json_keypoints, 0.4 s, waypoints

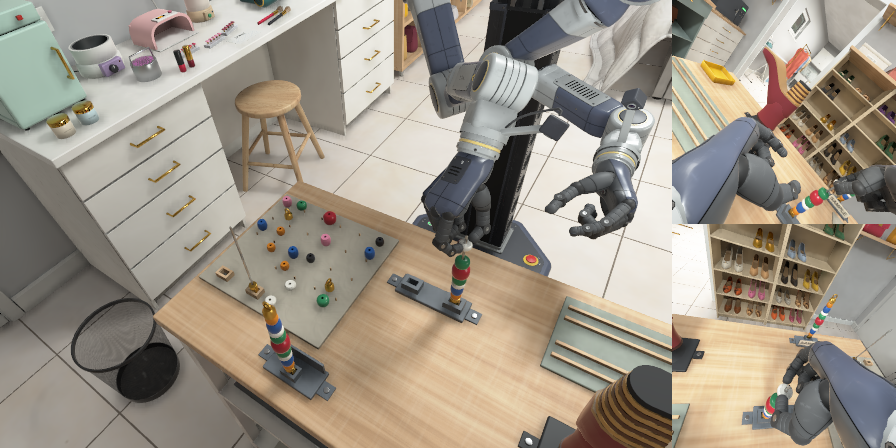R 564 127 161, 13 29 -95, 91 -42 0, 7, tips 16 30 107, 18 61 108, 6 44 65, -10 42 57, -22 41 52. L 445 236 172, 78 -60 -18, -61 -79 0, 21, tips 15 -21 125, 15 -72 125, 6 -44 74, -10 -40 66, -22 -39 60. Base. Camera 992 237 652, -55 -45 -71, -55 83 -9
{"right": {"points": [548.1, 92.3, 274.7, 551.8, 132.5, 160.9, 576.7, 121.1, 161.0], "thumb": [16.4, 30.4, 107.3], "index": [17.8, 61.2, 108.4], "middle": [6.4, 44.4, 64.8], "ring": [-10.3, 42.3, 57.1], "little": [-21.8, 41.1, 52.1]}, "left": {"points": [351.6, 307.3, 192.7, 432.9, 219.1, 171.6, 458.0, 251.9, 171.5], "thumb": [15.1, -21.4, 124.5], "index": [15.0, -71.9, 125.1], "middle": [6.3, -43.6, 74.1], "ring": [-10.0, -40.3, 65.9], "little": [-21.6, -39.3, 59.7]}, "base": [0.0, 0.0, 0.000]}

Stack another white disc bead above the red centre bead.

{"right": {"points": [548.3, 91.9, 250.0, 555.2, 130.4, 136.1, 573.4, 122.1, 136.2], "thumb": [16.8, 32.7, 105.4], "index": [18.2, 57.9, 107.5], "middle": [6.5, 44.5, 64.8], "ring": [-10.4, 42.5, 56.8], "little": [-21.2, 40.2, 52.8]}, "left": {"points": [351.6, 307.3, 192.8, 432.8, 219.1, 171.6, 458.0, 252.0, 171.5], "thumb": [15.2, -21.2, 124.6], "index": [14.7, -72.1, 125.1], "middle": [6.2, -43.6, 73.6], "little": [-21.3, -39.3, 59.8]}}
